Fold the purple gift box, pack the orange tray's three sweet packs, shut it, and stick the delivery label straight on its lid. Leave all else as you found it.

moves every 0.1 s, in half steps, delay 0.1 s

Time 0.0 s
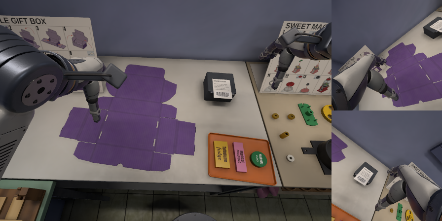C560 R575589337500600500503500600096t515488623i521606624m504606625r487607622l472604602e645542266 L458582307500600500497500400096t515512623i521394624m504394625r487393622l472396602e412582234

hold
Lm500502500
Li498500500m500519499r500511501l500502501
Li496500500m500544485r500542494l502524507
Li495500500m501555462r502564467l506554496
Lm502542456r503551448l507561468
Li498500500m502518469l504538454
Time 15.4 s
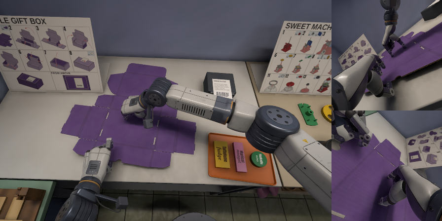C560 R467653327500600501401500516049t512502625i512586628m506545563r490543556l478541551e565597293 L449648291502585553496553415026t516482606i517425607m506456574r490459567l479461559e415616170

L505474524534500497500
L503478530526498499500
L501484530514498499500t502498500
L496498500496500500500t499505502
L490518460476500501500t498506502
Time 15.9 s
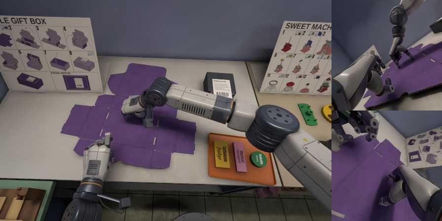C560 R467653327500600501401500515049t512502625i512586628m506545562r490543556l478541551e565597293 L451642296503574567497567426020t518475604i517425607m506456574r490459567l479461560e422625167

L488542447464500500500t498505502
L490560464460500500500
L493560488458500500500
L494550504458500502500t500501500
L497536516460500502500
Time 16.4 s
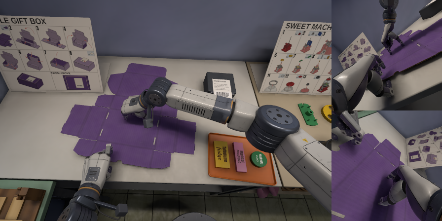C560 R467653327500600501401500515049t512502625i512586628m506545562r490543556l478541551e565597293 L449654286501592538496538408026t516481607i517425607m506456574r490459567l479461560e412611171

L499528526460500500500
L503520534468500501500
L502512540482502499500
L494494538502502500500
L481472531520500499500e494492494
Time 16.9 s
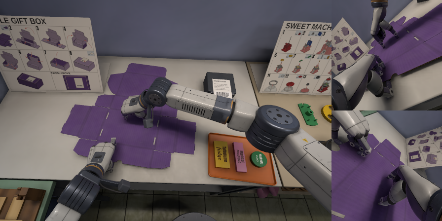C560 R467653327500600501401500515049t512502625i512586628m506545562r490543556l478541551e565597293 L450656292501598519495519402027t516482606i517425607m506456574r490459567l479461560e412612185

L471454533522498499500
L464450539510500498500
L462456552500500500500
L463464561496500500500t499498499
L467476569494500500500
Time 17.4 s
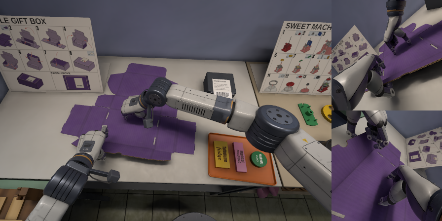C560 R467653327500600501401500515049t512502625i512586628m506545562r490543556l478541551e565597293 L443646300501596527496527404028t517483607i517425607m506456574r490459567l479461560e410609186

L469486575t499497498
L475502573492500500500t498497498
L481516565486500499500t498496498
L492528554482500501500
L498534544482500501500
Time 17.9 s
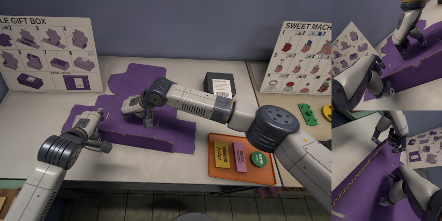C560 R467653327500600501401500515049t512502625i512586628m506545562r490543556l478541551e565597293 L437645316501598518496518402026t517481606i517425607m506456574r490459567l479461560e414610205

L501534534486500499500
L499530526
L497526518t499500500
L497524514
L497524514t499500500
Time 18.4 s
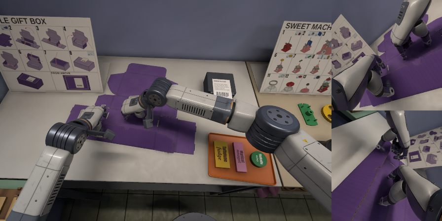C560 R467653327501600501401500516048t511502625i512586628m506545562r490543556l478541551e565597293 L438648320501599513496513401025t517480605i517425607m506456574r490459567l479461560e417611211

L497526514t499500501
hold
L498526512
Lt498499500
hold
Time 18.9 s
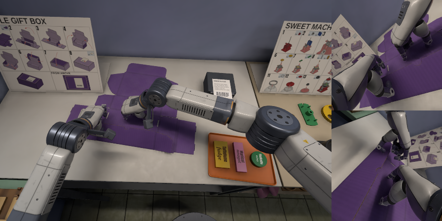C560 R467653327501600501401500516048t511503625i512587628m506545562r490543556l478541551e564597293 L438648321500599513496513401026t516482606i517425607m506456574r490459567l479461560e417612212

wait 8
Lt499499500
hold
Lt499499501
hold
hold
hold
Lt499498500
hold
hold
hold
hold
hold
Lt500497500
hold
hold
hold
hold
hold
L499532520498502500500
L501534530500504500500
L501538528500504500500
L501538520
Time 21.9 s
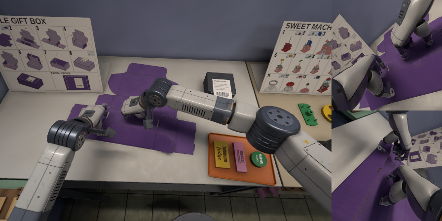C560 R467653327501600502401500515047t510503625i512587628m506545562r490543556l478541551e564597293 L438649322500599512495512401027t516483607i517425607m506456574r490459567l479461560e418612214

L499538514t501495500
L499540514
Rt506506501i503499501
hold
Lt502495500
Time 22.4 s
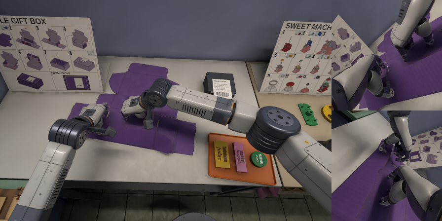C560 R468653326500600502401500515047t509505625i512588628m506545562r490543556l478541551e565597293 L438649323499599512494512401027t516483606i517425607m506456574r490459567l479461560e418612214

hold
hold
L498518504500504498500t501493500i500505501
L494498492500506498500t501494500i500505500
Ri503498500 L493490482500506498500t501495500i500505500
L491486472t500501500i501505500
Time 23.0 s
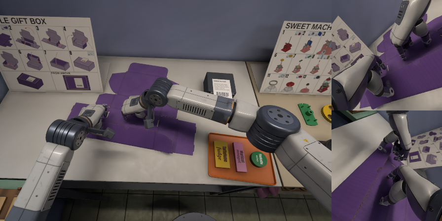C560 R467653327499600501401499515048t511503625i513587628m506545562r490543556l478541551e565597293 L438647321500599512491512401021t516479607i517429608m506456574r490459567l479461560e416611212

L494494464494504498500i501505500
Rt504504500i502500500 L498500464490506500500i501505500
Rt504501500i502503500 L507504468488508499500i500505500
Rt504499500i502505499m500500501r500500501l500500501 L517506471486508499500i500505500
Rt504498500i502506499m500500503r500500502l501500502 L525508475486506501500i500505500
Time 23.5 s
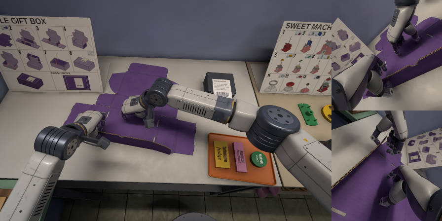C560 R467653327499600501401499515048t511503625i513587627m506545562r490543556l478541551e566597293 L439645311500600506487506401021t516482607i518436608m506456574r490459567l479461560e413608206

Rt504497500i502507499m500499504r500499503l501499503 L531508479486506501500i500505500e496490502
Rt504496500i502508499m500499504r500499503l501499503 L531508483486508501500i500505500
Rt504495500m500499504r500499503l500499503 L527506487488508501500i500505500
Ri502509499m500500504r500499503l500499503 L518508493i501505500
Rr500499503 L508506496496502500500i501505500
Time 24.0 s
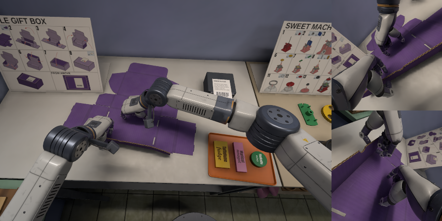C560 R467653327499600501401499515048t511502625i513587627m506543569r490541561l478540555e565597293 L447645305498600496481496402017t516482607i518444608m506457574r490459567l479461560e413607208

Ri502510499m500500503l501499502 L500506498i501505500
Rt504494499r500500502 Lt501494499i501504497m500500499r500500499l500500499
Rm500500502l500500501 L496510504t501495500i500502500m500500501l500501500
R502540496l500500501 L496514504t501495500i500501500m500500501
R500528496r500500501 L496520504t501495500m500500501l500500501
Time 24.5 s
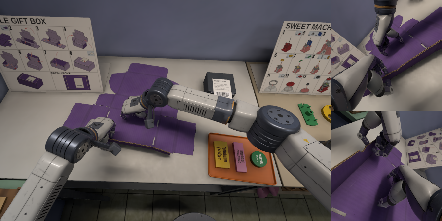C560 R467653326500600501401500515057t511498624i514595626m506544572r490541564l479539558e565597293 L448646304498600495481495402009t517477606i519449608m506457574r490459566l479461559e413607207

R504512498m500500501 L496520504t501495500
R506492498 Lt501495500
R508474498 L498506504t500495500
R504470498 Lt500495500
Rt500499500i500501500m500500501r500500502l500500502 Lt500496498i501504498m500500499l501500499
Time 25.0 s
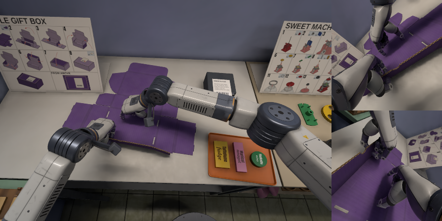C560 R468649326501600500401502515059t515496624i515597626m506544573r490541564l479539558e567595294 L447649304499600495481495402001t518469607i520449608m506457575r490459566l478461560e413607207

Lt501489495i502510494m500500497r500500498l501500497
Rm500500501l500500501 Lt501483491i503516488r500500497
Lt502482490i504516487m500500497l501500497
Lt502481489i504518486m500500497r500500497l501500497
L500502498m500500497
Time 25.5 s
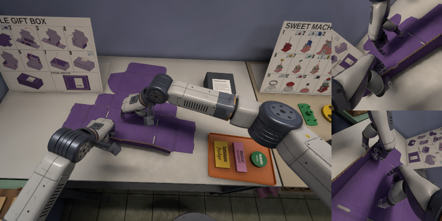C560 R468649326502600500401502515061t515495624i515599625m506544574r490541566l478539560e567595294 L447649305499600495480495402000t518466606i520451607m506456571r490459564l479461557e413607207

L502502496m500500497r500500497l500500498
L502500496t502481488m500500497l500500498
L500502496
Lm500500497r500500497l500499498
hold
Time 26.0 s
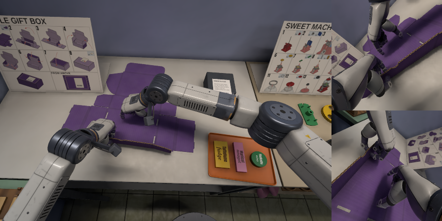C560 R468649326502600500401502515061t515495624i515599625m506544574r490541566l478539560e567595294 L447649304499600495480495402000t518466606i520452607m506456567r490458562l479461553e413607206

hold
Lm500499497r500500497l500499499
R504494498t501508500i500493500
R520466495t501511496i500488494
R538438492500502500500t500512491i500489493e555468524 Lr500499497l500499499
R551424486500504500500t501513484i501487483e569460527
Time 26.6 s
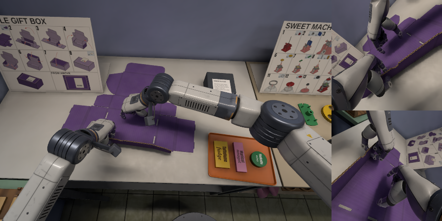C560 R471645325502600500401502515046t516505623i515588623m506544574r490541566l478539560e573592297 L447649304499600495480495402000t518466607i520452607m506455563r490457560l479459552e413607206

R551428474t501511486i501489487
R550440456500502500500t500505497i500498500
R549454440500502500500t500510497i501493499m500500498r500500498l500500498
R545468428498504500500t500505497i500499498m501500500r500499500l501500500
R541480422t501512493i501490492m500500498r500500498l501500498
